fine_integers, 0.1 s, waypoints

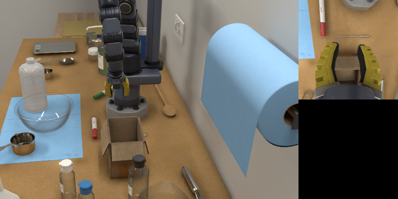R 188 -52 191, -40 8 -91, 6 100 6, 34. Camera 1265 -138 748, -87 15 -48, 16 99 3
18817,-5176,19112,-684,-27205,-1006,3362

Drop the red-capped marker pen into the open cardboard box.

18274,-7134,17304,-606,-26960,-1011,3246
